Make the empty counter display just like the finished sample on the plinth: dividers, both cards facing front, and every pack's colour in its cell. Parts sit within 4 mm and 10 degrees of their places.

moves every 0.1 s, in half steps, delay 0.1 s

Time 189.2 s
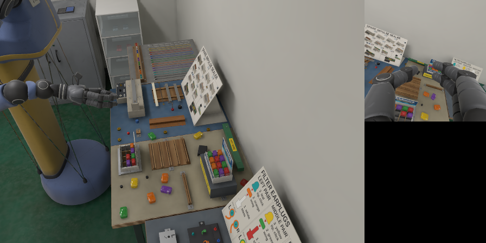C542 R421691505594530514523471407033t500472677i515527678m485527678e239705492

B500497500
B500494500
B501492501
B501490501
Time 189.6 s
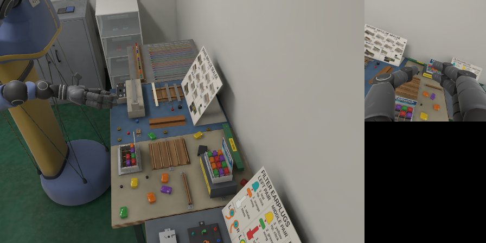C542 R421691503594530514523471407033t500472677i515527678m485527678e239706491

B501487501
B501485501
B502483501
B502481502
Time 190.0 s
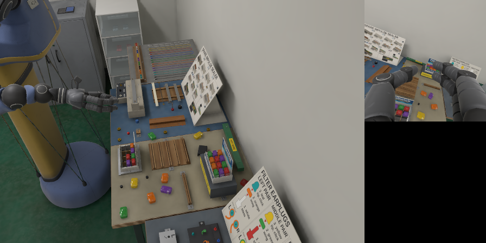C542 R422691497594530514523471407033t500472677i515527678m485527678e240706486

B502478502
B502476502
R499498501 B502474502
B502472502
